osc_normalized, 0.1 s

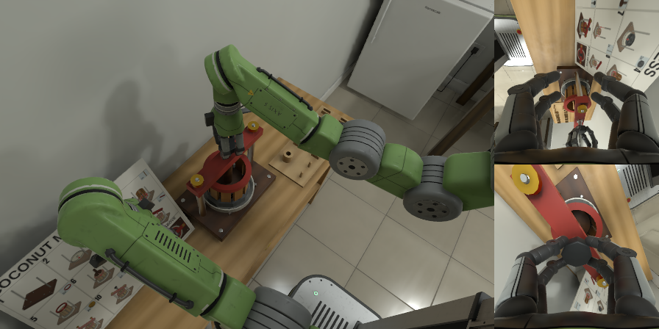R 603 -62 271, 0 0 -100, -85 53 0, 23, tips 20 -19 145, 18 20 145, -18 22 146, -18 -21 146. L 571 222 294, 11 -26 -96, 99 2 11, 50, tips 19 33 146, 18 -33 146, -18 -34 146, -18 33 146. Base. Camera 293 300 928, 30 -45 -84, -78 -62 5

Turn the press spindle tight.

[0.000, 0.000, 0.000, 0.000, 0.000, -0.289, 0.87, 0.000, 0.000, 0.000, 0.000, 0.000, 0.000, 0.000, 0.000, 0.000, 0.000, 0.000, 0.000, 0.000, 0.000, 0.000, 0.000, 0.000, 0.000, 0.20, 0.000, 0.000, 0.000, 0.000, 0.000, 0.000, 0.000, 0.000, 0.000, 0.000, 0.000, 0.000, 0.000, 0.000, 0.000]
